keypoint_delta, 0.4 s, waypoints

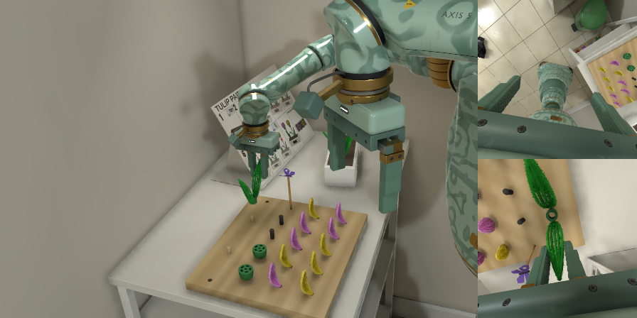R -11 668 1169, -1 100 0, -87 -1 49, 23. L 127 346 563, 0 100 0, -34 0 94, 110. Base. Camera 817, -5 47 88, 100 10 0

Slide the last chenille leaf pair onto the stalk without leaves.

R572424559486500492519500514 L500500500 B500500500
